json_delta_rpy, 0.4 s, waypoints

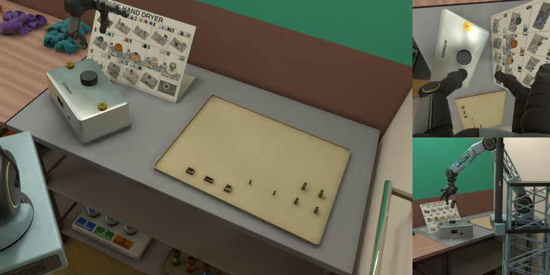R 424 553 1117, 15 9 -98, 85 49 17, 61, tips 0 -43 176, 30 122 159, 0 41 178, -30 124 157. Base. Camera 196 -561 1823, 37 59 -72, 89 -44 9

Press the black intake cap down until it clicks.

{"done": true}
